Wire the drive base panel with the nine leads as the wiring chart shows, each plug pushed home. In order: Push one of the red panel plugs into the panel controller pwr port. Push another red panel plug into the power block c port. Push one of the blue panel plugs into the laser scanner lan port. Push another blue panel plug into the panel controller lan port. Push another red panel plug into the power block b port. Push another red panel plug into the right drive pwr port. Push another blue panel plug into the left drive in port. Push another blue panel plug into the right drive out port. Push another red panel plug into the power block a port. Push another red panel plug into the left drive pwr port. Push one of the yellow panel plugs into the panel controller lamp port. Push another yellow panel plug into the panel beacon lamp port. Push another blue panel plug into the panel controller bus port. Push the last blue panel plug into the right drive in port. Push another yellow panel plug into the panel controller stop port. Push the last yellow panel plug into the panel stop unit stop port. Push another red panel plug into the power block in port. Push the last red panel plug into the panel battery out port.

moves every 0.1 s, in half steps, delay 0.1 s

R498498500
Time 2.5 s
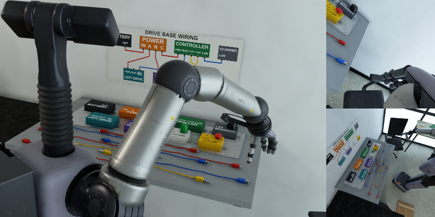C522 R577626478500600500569500572080t513490603i518589604m503590605r489590602e508553418

R498492500
R498478500e500482500
R498460500e498464500
R498446500e498450500
R496444501e500446500
R496452501e502448500
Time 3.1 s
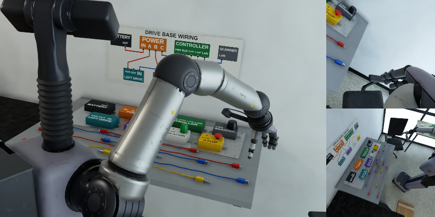C522 R577621478500600500569500572080t513490603i518589604m503590605r489590602e508549418

R498468500e502464500
hold
hold
R498496500
hold
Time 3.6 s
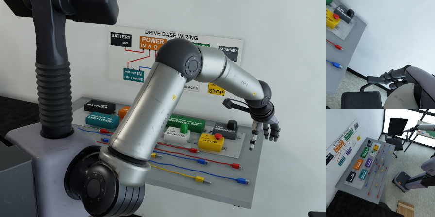C522 R577615478500600500569500573080t513490603i518589604m503590605r489590602e508542418

hold
E493501
E471504
E439507
E411511
E397512
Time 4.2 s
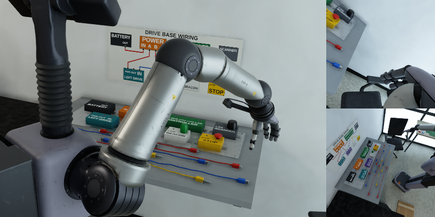C522 R577615478500600500569500573080t513490603i518589604m503590605r489590602e508542418

E405512
E431508
hold
hold
hold
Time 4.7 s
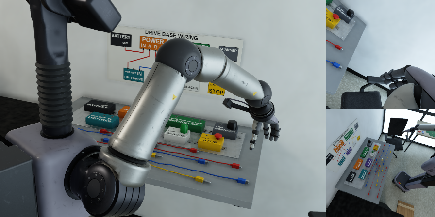C522 R577615478500600500569500573080t513490603i518589604m503590605r489590602e508542418

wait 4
Rm500499500
Ri498500500m500484499r500491501
Ri496500500m500463488r500464495
Ri496500500m501453468r502446473
Ri497500500m502464463r502456456
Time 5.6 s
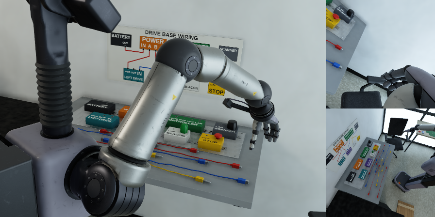C522 R577615478500600500569500573078t513490603i516589604m503572603r489577603e508542418

Rm502483472r502479460
hold
Rm500498494
Rm500500496r500500497
B502502502
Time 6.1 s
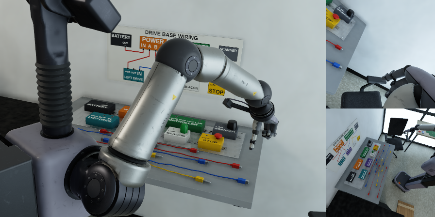C522 R577615478500600500569500573060t513489603i513589604m505536565r491534557e508542418

B507507506
B514514512
B522521519
B528527524
B534532529
